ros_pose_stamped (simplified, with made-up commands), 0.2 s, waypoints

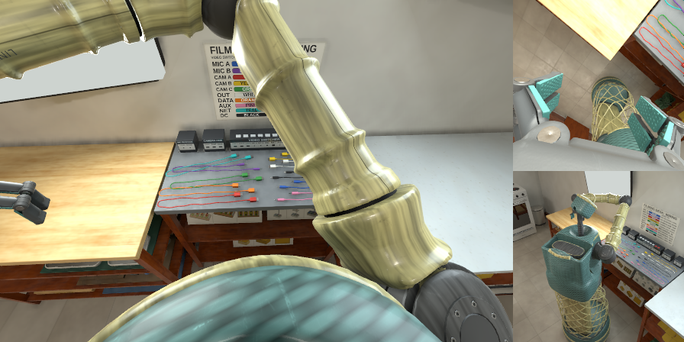R 441 309 384, 0 0 -100, 0 -100 0, 112. Base. Head -24 49. Camera 122 -32 702, 60 -27 -75, -40 -91 0
pose: {position: {x: 0.4412, y: 0.3085, z: 0.3836}, orientation: {x: -1.000, y: 0.000, z: 0.000, w: 0.000}}
gripper: {position: 0.1119}
base: {forward: 0.0000, left: 0.0000, turn_left: 0.000}
head: {pan: -0.415, tilt: 0.851}

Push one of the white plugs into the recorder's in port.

pose: {position: {x: 0.4436, y: 0.3108, z: 0.3784}, orientation: {x: -1.000, y: 0.005, z: -0.006, w: 0.003}}
base: {forward: 0.0000, left: 0.0000, turn_left: -0.001}
